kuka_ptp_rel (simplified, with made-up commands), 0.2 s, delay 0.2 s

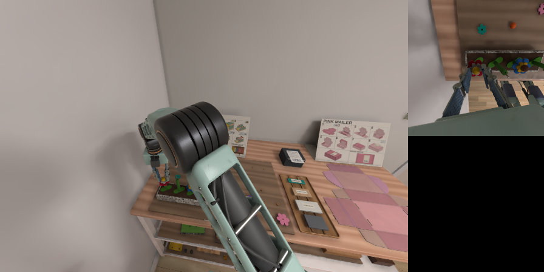R joints -58 41 -8 81 6 58 29, 380 457 159, 0 0 -100, 34 -94 0, 30. Torso joints 386. Base. Camera 5 156 719, 79 19 -58, 24 -97 0

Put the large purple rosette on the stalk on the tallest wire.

PTP_REL {A1 0.58, A2 -2.54, A3 0.13, A4 -0.17, A5 -0.51, A6 2.66, A7 -1.24}
